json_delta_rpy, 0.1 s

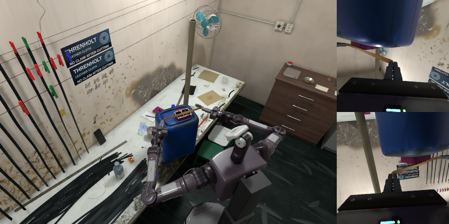R 611 -136 524, 81 58 -4, -58 81 3, 2. L 607 226 524, 83 -56 -4, 56 83 -4, 2. Base. Camera -429 654 1706, 66 -30 -69, -41 -91 1

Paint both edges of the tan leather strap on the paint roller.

{"right": {"position": {"x": 0.4, "y": -14.1, "z": -0.6}, "rotation": {"roll": 0.4, "pitch": 0.2, "yaw": 0.0}, "grip": 0.00}, "left": {"position": {"x": 0.1, "y": -14.2, "z": 0.5}, "rotation": {"roll": 0.3, "pitch": 0.1, "yaw": -0.1}, "grip": 0.00}}
